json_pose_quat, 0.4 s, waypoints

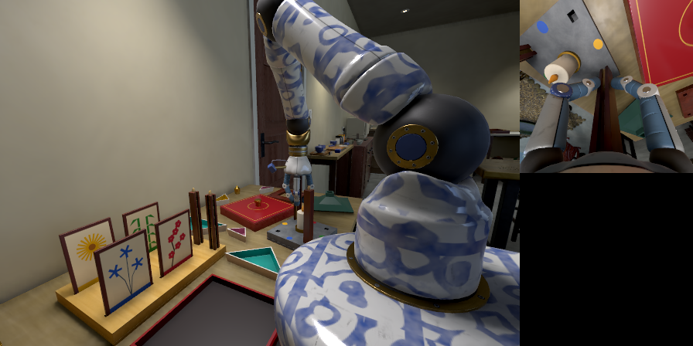R 353 -350 100, 1 0 -100, 30 -95 0, 21, tips 0 -19 147, 14 8 147, -17 11 147. Base. Camera 93 342 364, 49 -84 -23, -87 -49 -3
{"arm": {"position": [0.353, -0.350, 0.100], "rotation": [0.001, 0.989, 0.151, 0.004], "gripper": 0.021, "thumb": [0.000, -0.019, 0.147], "index": [0.014, 0.008, 0.147], "middle": [-0.017, 0.011, 0.147]}, "base": [0.000, 0.000, 0.000]}

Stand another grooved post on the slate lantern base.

{"arm": {"position": [0.353, -0.350, 0.099], "rotation": [0.001, 0.989, 0.151, 0.003], "gripper": 0.036, "thumb": [0.000, -0.026, 0.147], "index": [0.022, 0.012, 0.147], "middle": [-0.023, 0.014, 0.147]}}
